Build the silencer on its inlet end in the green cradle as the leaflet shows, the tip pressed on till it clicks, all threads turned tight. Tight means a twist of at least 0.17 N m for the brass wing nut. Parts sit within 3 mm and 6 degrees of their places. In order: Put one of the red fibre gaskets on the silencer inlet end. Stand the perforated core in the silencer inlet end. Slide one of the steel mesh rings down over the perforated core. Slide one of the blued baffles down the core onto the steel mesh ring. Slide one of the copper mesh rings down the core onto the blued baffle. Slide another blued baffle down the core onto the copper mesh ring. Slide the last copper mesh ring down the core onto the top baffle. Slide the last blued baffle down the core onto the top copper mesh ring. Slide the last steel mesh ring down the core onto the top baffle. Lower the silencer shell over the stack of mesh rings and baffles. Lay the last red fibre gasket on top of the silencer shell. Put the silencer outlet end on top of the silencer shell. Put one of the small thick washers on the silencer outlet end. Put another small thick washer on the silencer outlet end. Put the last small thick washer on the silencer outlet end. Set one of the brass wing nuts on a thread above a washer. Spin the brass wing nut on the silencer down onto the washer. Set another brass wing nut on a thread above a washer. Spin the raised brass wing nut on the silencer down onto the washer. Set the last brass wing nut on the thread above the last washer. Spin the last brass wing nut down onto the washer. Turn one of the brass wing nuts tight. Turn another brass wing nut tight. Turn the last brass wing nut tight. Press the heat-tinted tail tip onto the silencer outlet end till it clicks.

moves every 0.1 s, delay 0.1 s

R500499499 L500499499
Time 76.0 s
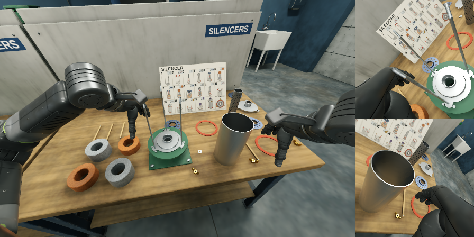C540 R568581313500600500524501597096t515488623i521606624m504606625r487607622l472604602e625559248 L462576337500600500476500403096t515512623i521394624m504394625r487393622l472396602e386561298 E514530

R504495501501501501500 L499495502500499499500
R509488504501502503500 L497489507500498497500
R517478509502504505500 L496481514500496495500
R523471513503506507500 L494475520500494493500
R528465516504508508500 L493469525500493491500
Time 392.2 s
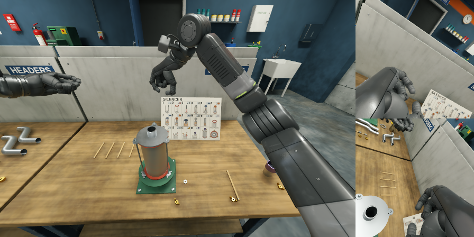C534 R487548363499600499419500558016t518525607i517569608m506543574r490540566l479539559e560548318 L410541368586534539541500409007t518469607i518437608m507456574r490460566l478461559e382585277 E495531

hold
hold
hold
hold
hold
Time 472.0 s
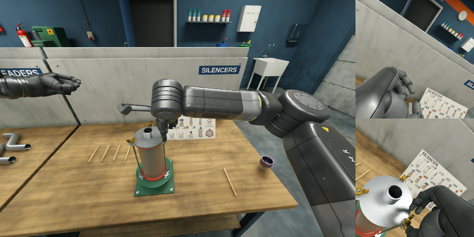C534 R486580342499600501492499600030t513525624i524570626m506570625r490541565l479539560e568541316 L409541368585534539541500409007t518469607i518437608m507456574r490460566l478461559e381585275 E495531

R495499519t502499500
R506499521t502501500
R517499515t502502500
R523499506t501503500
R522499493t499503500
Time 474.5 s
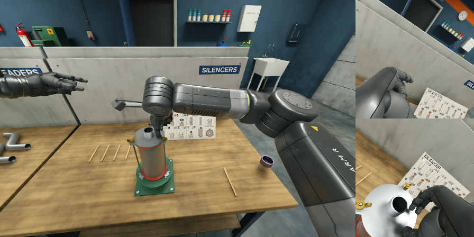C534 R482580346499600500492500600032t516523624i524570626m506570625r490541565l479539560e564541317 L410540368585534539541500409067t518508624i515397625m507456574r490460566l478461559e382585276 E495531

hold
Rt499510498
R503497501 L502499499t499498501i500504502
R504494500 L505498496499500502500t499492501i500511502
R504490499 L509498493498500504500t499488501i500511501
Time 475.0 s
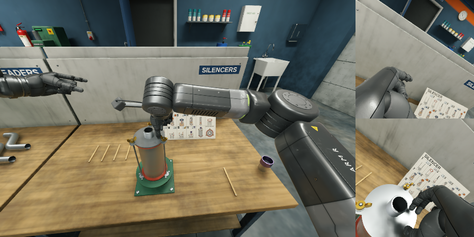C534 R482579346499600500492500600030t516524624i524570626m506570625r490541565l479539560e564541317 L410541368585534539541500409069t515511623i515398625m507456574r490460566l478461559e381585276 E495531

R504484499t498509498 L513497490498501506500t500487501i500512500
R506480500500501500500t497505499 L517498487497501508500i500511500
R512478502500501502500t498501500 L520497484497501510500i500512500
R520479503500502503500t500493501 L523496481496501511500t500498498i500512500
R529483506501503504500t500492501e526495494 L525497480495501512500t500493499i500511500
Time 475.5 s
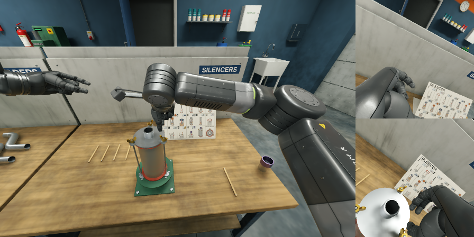C534 R484572346498600500493499600022t514532623i524570626m506570625r490541565l479539560e566538316 L416540362581546536541501409045t515496625i515416626m507456574r490460566l478461559e380582275 E495531

R534486509501504505500e530498493 L526497480495501512500t500490500i500512500
R537489510500504505500t500497501e533502492 L526497480495502512500t500489500i500512500
R537489510500504505500e533504491 L526498481495502512500t500489500i500508500
R537489510501504505500e531505490 L526500484495502513500t500490500i500506500
R537489510501504505500e532505488 L526501486495501513500t500489500i500504500
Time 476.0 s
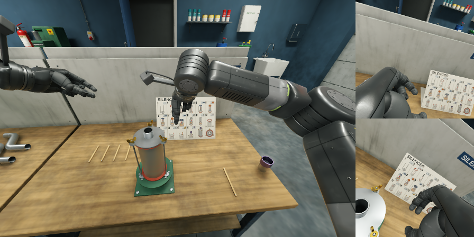C534 R502565352489599502501498600031t514524624i524570626m506570625r490541565l479539560e585539311 L429541352569567529538501408021t515481625i515434626m507456574r490460566l478461559e380574278 E495531

R536489510500504505500 L525504490495501513500t500489500
R537487510500504505500 L526505492495502512500t500497499i501505499
R537488510500504505500 L526508495495502512500t501492498i502510497m500500498r500499498l501500498
R536489509501504505500 L525510498495502513500t500499500i500501500m499500500r500499500l501500500e509484512
R536489509501505505500 L524512501495501513500t500493499i500503499m500501499r500500499l501500500e508480510
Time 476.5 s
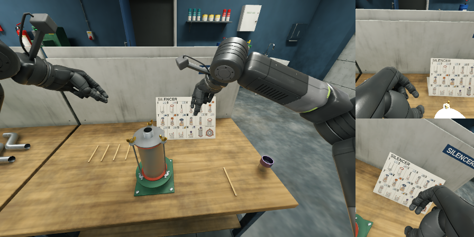C534 R520559357480598504508498600031t514524624i524570626m506570625r490541565l479539560e599541304 L442545347552583521536502407004t516469623i517444624m507456573r490459565l479461558e385566286 E495531

R537489510501505505500 L524514504496501512500t501488497i501508497m500500497r500500497l500500498e508478509
R537489510500504505500 L524518507495501512500t499500501i499495501m500500501r500500501l500500501e510484511
R536489510500504505500 L523520510495501512500e516488515
R535488510501504505500 L523521513495501512500t499507502m500500502e520489517
R536488510501504505500 L523522516496502512500m500500501e519487515
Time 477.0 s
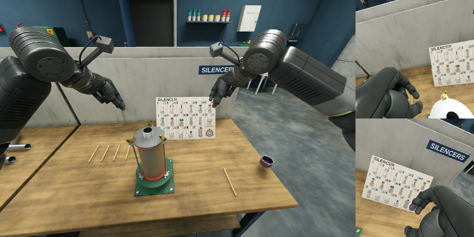C534 R539554363471596507516498599031t514524624i524570626m506570625r490541565l479539560e609544296 L453555351532594513534501406004t515467624i515439625m506456574r490460566l479461559e392558292 E495531

R536489509500504505500 L522523516496502513500e522489516
R535489509500504505500 L522523516496501512500e525494517
R533489509501504505500 L521523516496501512500
R529490508501504505500 L519521515496501511500
R525491506501504504500 L516518512497501509500
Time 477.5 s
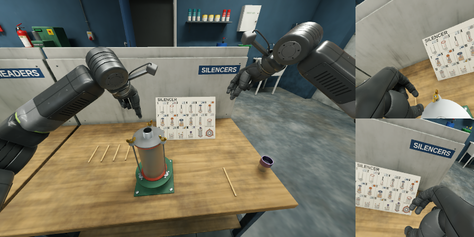C534 R556549368463592510523499597031t514524624i524570626m506570625r490541565l479539560e615546290 L464567359511599504531501405007t515469624i515438625m506456575r490459566l479461560e404554301 E495531

R520492505500503503500 L512514509498501507500
R515493503500502502500 L509511507498500506500
R510495502 L506508505499500504500
hold
R501498499 L500500499
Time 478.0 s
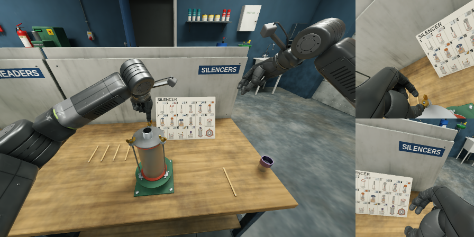C534 R565546371459591511527500596031t514524624i524570626m506570625r490541565l479539560e617546288 L469574364500600500530500405007t515469624i515438625m506456575r490459566l479461560e411555304 E495531

L499499498500500500500
hold
L499499499
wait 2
R497498499 L498499499
hold
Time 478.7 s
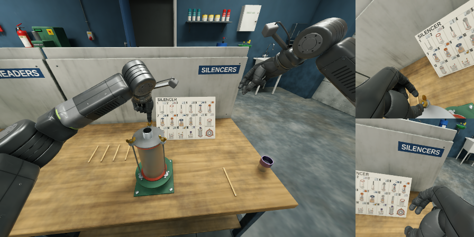C534 R566546371459591511527500596031t514524624i524570626m506570625r490541565l479539560e617546288 L469574364500600500530500405007t515469624i515438625m506456575r490459566l479461560e411554304 E495531

R497498499
L499499499
hold
hold
L499505499
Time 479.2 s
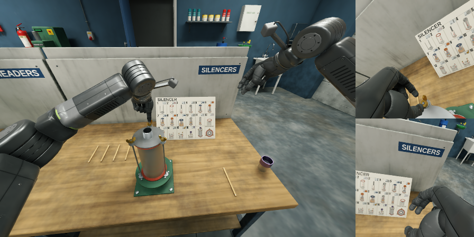C534 R565546371459591511527500596031t514524624i524570626m506570625r490541565l479539560e616546288 L469574364500600500530500405007t515469624i515438625m506456575r490459566l479461560e411555304 E495531

L498510498500501499500
L498513498
L498511499500503500500
L499507499500515500500
L499502499500528500500
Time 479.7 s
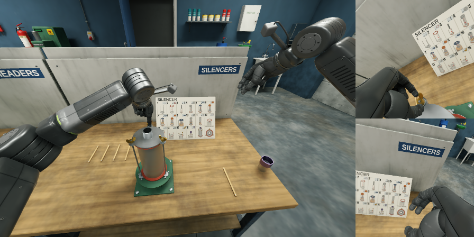C534 R565546371459591511527500596031t514524624i524570626m506570625r490541565l479539560e616546288 L469580364500600500525500403007t515469624i515438625m506456575r490459566l479461560e410558303 E495531

L498499499501534499500
L498499499501536499500e480506489
L499499499500537500500
L499499499500537500500
L499499499500536499500t496499499
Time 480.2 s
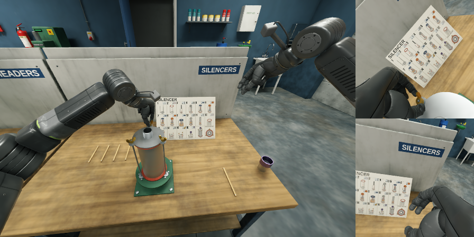C534 R565546371459591511527500596031t514524624i524570626m506570625r490541565l479539560e617546288 L469580364499600500464500407008t518469625i515437626m506456575r490459566l479461560e401561299 E495531

L499499499500536499500
L499499499500536499500t495499499i500502499
L499499499501536499500
L499499499501534500500t493498500
L499499499500530500500t495499499i501503499
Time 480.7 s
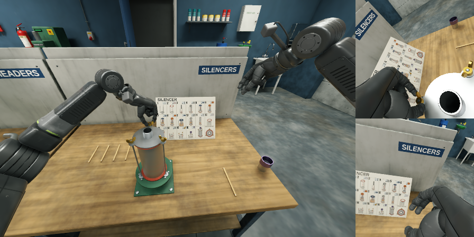C534 R565546371459591511527500596031t514524624i524570626m506570625r490541565l479539560e617546288 L469580364500600500416500446008t519469624i515436625m506456575r490459566l479461560e401564299 E495531

L499499499500527500500t497493498i502510498m500500498r500500498l500500499
L499499499500525500500t498486495i503516495m500500497r500500497l500500497
L499498498501522500500t497483495i503519494m500500497
L499498498500519500500t496484495m500500497r500500497l501500497
L498498497500512500500t495488496i503516494m500500497r500500497
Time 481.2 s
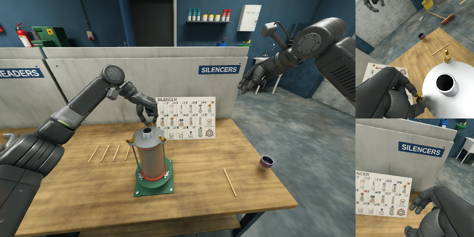C534 R565546371459591511527500596031t514524624i524570626m506570625r490541565l479539560e617546288 L469580364500600500401500487003t522465623i515438625m506456572r490459563l479460557e409564302 E495531

L499498497t494494498i502511497m500500497l501500498
Lt493498499i501507498m500500497r500500497l500500498
Lm500500497
Lm500500497r499499498l500499498
L499499498500500500500
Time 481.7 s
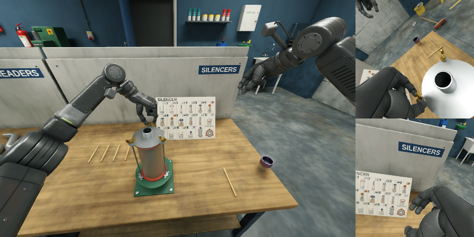C534 R565546371459591511527500596031t514524624i524570626m506570625r490541565l479539560e617546288 L469580364501600500400501494004t523466623i515437626m507456566r490459559l479460553e411563303 E495531

Ll500499499
Lm500500499r500499499
hold
L499499498500498500500i501507498
L498498497500491500500t493500500i501504499m500500502r500500502l501500502
L498498496500484501500t493504501i500499500m500499504r500503504l500501504
L498497496500481501500t493506501i500497500m500501505r500501506l501503504
